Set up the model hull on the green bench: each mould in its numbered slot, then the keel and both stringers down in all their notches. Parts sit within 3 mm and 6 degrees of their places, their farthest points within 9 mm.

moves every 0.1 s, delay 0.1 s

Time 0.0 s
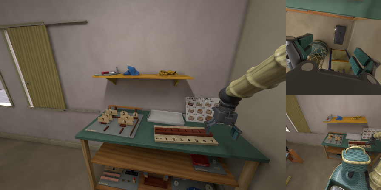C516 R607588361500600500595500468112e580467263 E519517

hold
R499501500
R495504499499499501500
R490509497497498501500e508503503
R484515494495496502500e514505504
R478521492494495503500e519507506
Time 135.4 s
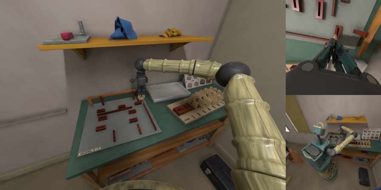C535 R499607412500600501483499599005e600542350 E501536

R543493490499518500500e536494481
R543495491500518499500e535495480
R543495491500518499500e534496480
R543496490499518500500e534497479
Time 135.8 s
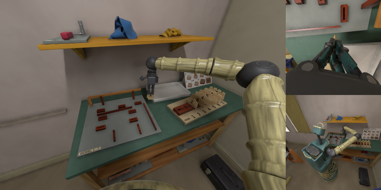C535 R518604408500600501510499599005e616538341 E501536

R543496490499518500500e533496477
R543496491500518500500e532499477
R543496491500518499500e531500476
R543496491500518499500e530501476
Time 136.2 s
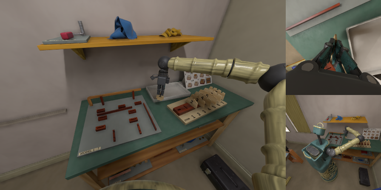C535 R537602404500600500537500593005e631537331 E501536

R543497490499519500500
R543497490499519500500
R543497490500518499500e527502474
R543497491500518499500e526505474
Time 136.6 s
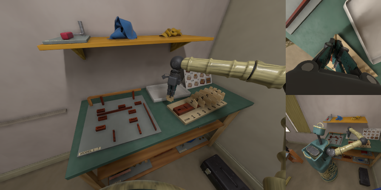C535 R556601400500600500562500579005e644537320 E501536

R543498491500518500500e525505473
R543500490500518500500e524505473
R542503490499518500500e523507474
R537511492499516500500e519509478
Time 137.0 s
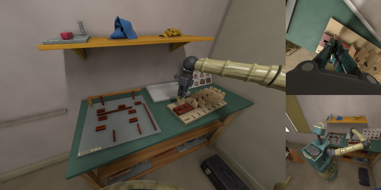C535 R575601396500600500581500559005e655540308 E501536

R530518493500513499500e516511482
R519519496500508499500e510509489
R508517498500504499500e505507496
R501510499
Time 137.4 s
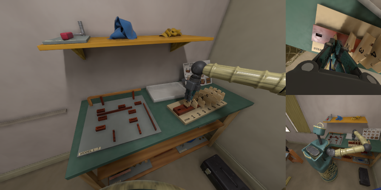C535 R587608393500600500589500545005e662544300 E501536

R499503500
hold
hold
hold
hold
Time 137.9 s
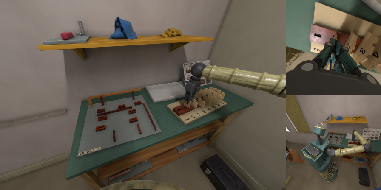C535 R587610393501600500590499544005e663545300 E501536

R498499500
hold
hold
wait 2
R499501500500500501500
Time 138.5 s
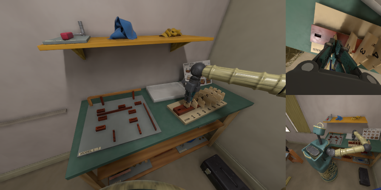C535 R587610393501600500590499544005e663545301 E501536

R499503500
R500504500
R499505500
R499505500
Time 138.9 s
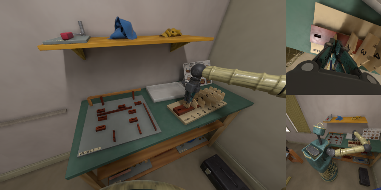C535 R587612394500600500590500544005e663546301 E501536

R499505500
R499505500
R499506500
R499506500
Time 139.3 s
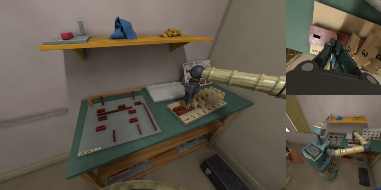C535 R587614394500600500590500544005e663546301 E501536

R499506500
R499507500
R499507500
R499507500
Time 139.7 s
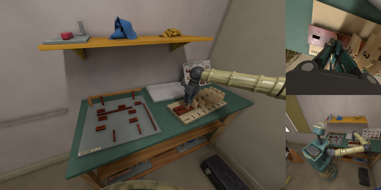C535 R587616394500600500590500544005e663547301 E501536

R499509500
R499511500
R499513500
R500501501
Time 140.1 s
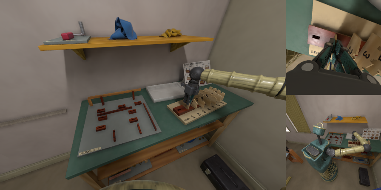C535 R587616394501600500590499544005e663547302 E501536

hold
hold
R499501500
hold
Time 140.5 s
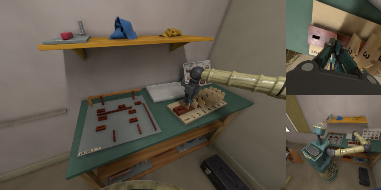C535 R587616394500600500590500544005e663546301 E501536

R499501500
R500500500
hold
hold
hold
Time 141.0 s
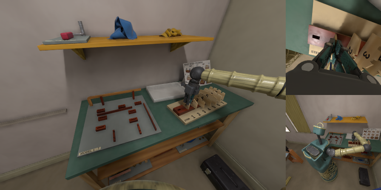C535 R587616394500600500590500544005e663546301 E501536

R499500500500500499510
hold
R499500500500500500518
hold
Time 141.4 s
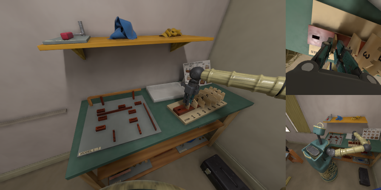C535 R587616394500600500590500545019e663546301 E501536

hold
hold
R499496500
R499485499
R496475499501499500500
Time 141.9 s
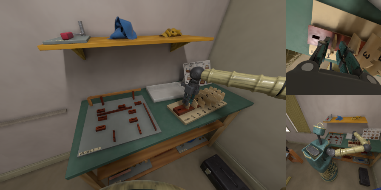C535 R587616394500600500590500544029e663546301 E501536

R489470502501497500500e495490503
R478471505500494500500e488489512
R464479508499490500500e480487522
R452486509500487500500e473485529
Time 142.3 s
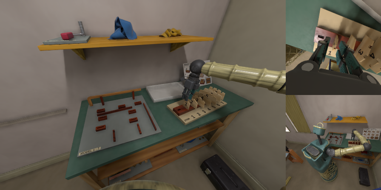C535 R582604395500600500587500549029e660542303 E501536

R446492509500486500500e471488531
R446495509500486500506e469491532
R446498509500486500500e467492532
R446499509500486500500e466493531
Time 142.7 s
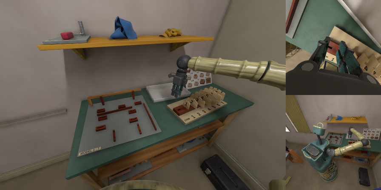C535 R560599399500600500576500565030e648536316 E501536

R445499509500486500500e465495530
R445499509501486500500e463496529
R446499509501486501500e463497527
R446500509500486501500e461499527
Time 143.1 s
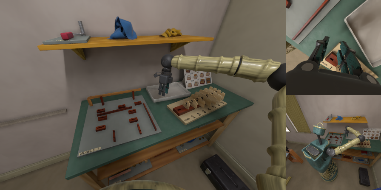C535 R536599402501600500560500580036e632533329 E501536

R446500509500486500500e459499526
R445499509500486500500e457500525
R445499509501486501500e457501523
R446500510501485501500e456502521
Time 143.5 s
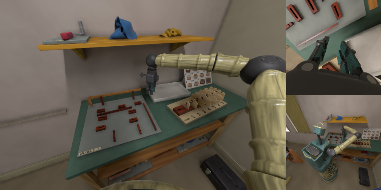C535 R513599406501600499542500591035e613533341 E501536

R447500510501486500500e454503520
R446500509500486500500e453504518
R445500509500486501500e453505516
R445499509501486501500e451505514
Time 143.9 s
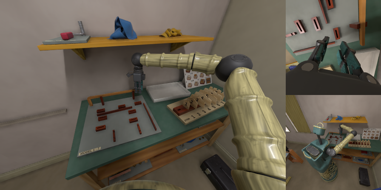C535 R489599410501600499521501598036e593534349 E501536

R447499510501486500500e450506512
R447500510501486500500e448507511
R446500509501486500500e447507508
R446500509501486500500e447508505
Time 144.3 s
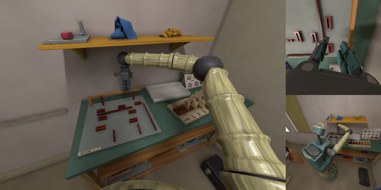C535 R465599414500600499500501600035e570537355 E501536

R447501509501486500500e446510503
R448505509501486501500e445512502
R454513508501488501500e453515500
R465519507501491500500e462515499
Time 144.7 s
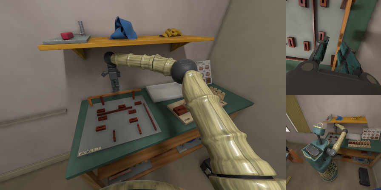C535 R442600418501600499478501598035e546541356 E501536

R480521504501495500500e479513500
R492517502501498501500e493510502
R499509501501499501500
hold
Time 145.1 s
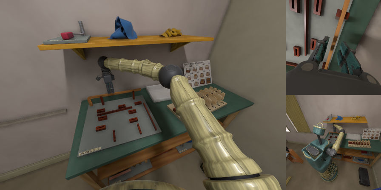C535 R432608420500600500469501595035e534547356 E501536

hold
hold
hold
R502500500
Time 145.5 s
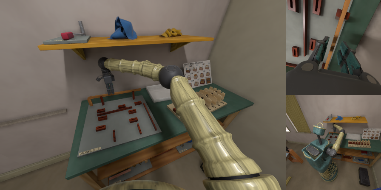C535 R432609420500600500469500595035e535548357 E501536

hold
hold
hold
R500501500
R500503500
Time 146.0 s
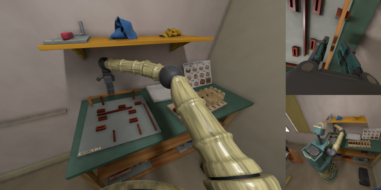C535 R432609420500600500469500595035e535548357 E501536

R500505500
R500505500
R500505500
R500505500
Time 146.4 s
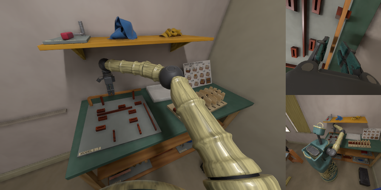C535 R432611420500600500469500595035e535548357 E501536

R500505500
R500505500
R500506499
R500506499
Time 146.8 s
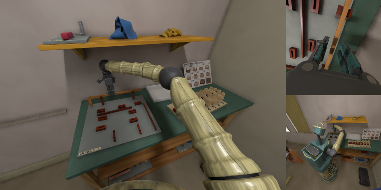C535 R432613420500600500469500595035e535549357 E501536

R500505500
R500505500
R500505500
R500505500e501505501
